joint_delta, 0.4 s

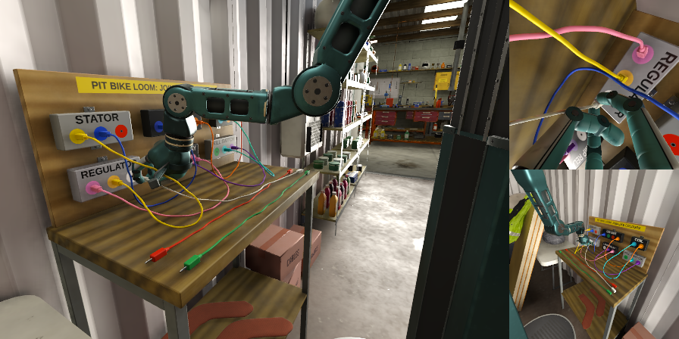R joints -11 19 76 -6 -82 26, 623 38 74, 78 -21 -58, 56 -15 81, 21, tips 0 29 105, 12 7 152, -11 6 151. Torso joints 806. Base. Camera 203 560 267, 25 -93 -27, -97 -25 -2

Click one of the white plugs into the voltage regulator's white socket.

R501506494500501498485t500500500i484490490m516490489 B500500500
